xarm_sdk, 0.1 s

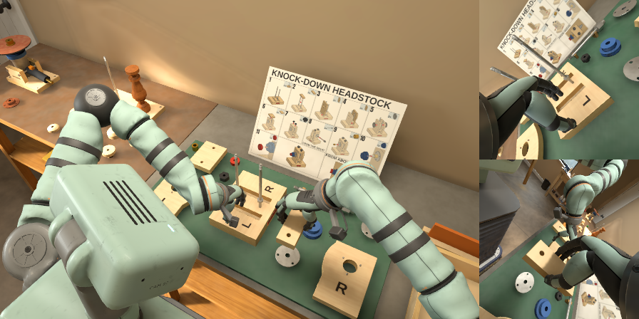R 408 -128 224, 0 1 -100, -1 100 1, 37, tips 12 15 104, 20 65 105, 6 65 105. L 431 48 117, -1 0 -100, -100 -1 1, 49, tips 13 -8 104, 20 -70 105, 5 -70 105. Base. Camera -19 -259 908, 57 36 -74, 50 -87 -3
right.set_servo_cartesian([408.5, -128.3, 224.2, 179.6, -0.1, -179.4])
right.set_gripper_position(391)
right.move_thumb(12.1, 15.2, 104.2)
right.move_index(20.1, 64.7, 105.1)
right.move_middle(5.6, 64.9, 105.1)
left.set_servo_cartesian([431.1, 48.2, 117.2, 179.7, 0.2, -89.4])
left.set_gripper_position(519)
left.move_thumb(12.8, -8.5, 104.4)
left.move_index(19.6, -70.2, 105.5)
left.move_middle(5.3, -70.3, 105.3)
base.move(0.0, 0.0, 0.0)

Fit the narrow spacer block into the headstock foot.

right.set_servo_cartesian([408.6, -127.4, 223.8, 179.7, -0.2, -179.4])
right.set_gripper_position(237)
right.move_thumb(15.0, 36.2, 100.1)
right.move_index(19.1, 54.7, 104.0)
right.move_middle(5.3, 54.4, 102.2)
left.set_servo_cartesian([439.8, 51.2, 85.6, 179.9, 0.1, -89.4])
left.set_gripper_position(525)
left.move_thumb(13.0, -8.0, 104.4)
left.move_index(19.8, -69.5, 105.6)
left.move_middle(5.3, -70.7, 105.3)
